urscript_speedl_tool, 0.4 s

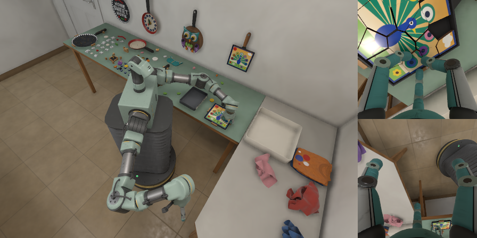R 48 924 192, 0 100 0, -23 0 97, 142, tips 0 -82 147, 71 41 147, -71 41 147. L 444 1097 826, 17 96 20, 52 -27 81, 28, tips 0 17 143, 24 -8 146, -23 -8 146. Base. Camera 1128, 4 80 60, 100 -5 0

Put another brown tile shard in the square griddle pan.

speedl(in_tool([0.000, 0.000, 0.000, 0.00, 0.00, 0.00]), a=5) # right
rq_move(0) # right
set_thumb([0.000, 0.000, 0.000]) # right
set_index([0.000, 0.000, 0.000]) # right
set_middle([0.000, 0.000, 0.000]) # right
speedl(in_tool([0.001, 0.007, 0.001, 0.00, 0.00, 0.00]), a=5) # left
rq_move(192) # left
set_thumb([0.000, 0.029, 0.007]) # left
set_index([0.039, -0.016, 0.013]) # left
set_middle([-0.041, -0.019, 0.013]) # left
set_base([0.000, 0.000, 0.000])
